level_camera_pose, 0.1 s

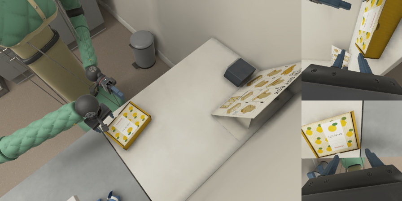R -298 805 270, 0 100 -1, -63 0 -78, 80. L -237 839 430, 77 17 -61, -13 98 11, 40. Base. Camera 967, -9 90 43, 100 10 0
R426701317500600499437500422080 L441710357577517439487598511040 B500500500

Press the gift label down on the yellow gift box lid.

R419695312500600499437499422080
